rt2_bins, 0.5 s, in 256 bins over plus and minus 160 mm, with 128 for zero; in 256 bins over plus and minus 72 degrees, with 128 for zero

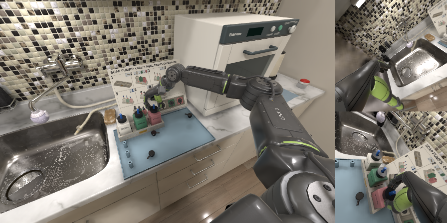R 583 -220 977, -2 1 -100, 75 66 -1, 32, tips 15 23 124, 23 69 125, 6 70 125, -10 40 61, -21 39 55. L 363 422 1268, 0 0 -100, -100 0 0, 96, tips 15 12 123, 21 -106 124, 4 -106 125, -13 -107 122, -28 -104 102. Base. Head -28 41. Camera 96 -39 1405, 66 -35 -66, -47 -88 0

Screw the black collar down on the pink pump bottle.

0 128 129 128 126 129 40 209 128 128 128 128 128 128 128 128 128 128 129 125 127 129 126 128 128 128 128 128 128 0 128 128 128 128 128 128 128 128 128 128 128 128 128 128 128 128 128 128 128 128
